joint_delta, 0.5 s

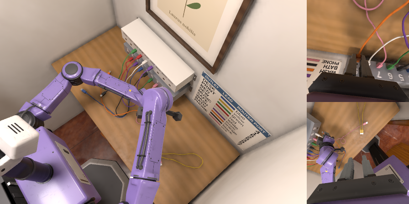R joints 152 18 51 80 16 -116 -59, 449 -77 403, -13 11 -99, -64 -77 0, 27. L joints 93 23 85 87 -89 -89 95, 623 49 133, 49 1 -87, 0 100 1, 14. Torso joints 727. Base. Camera 290 -302 1220, 26 31 -91, 78 -63 1

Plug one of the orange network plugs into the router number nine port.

L485479494439478538459486 B500500500
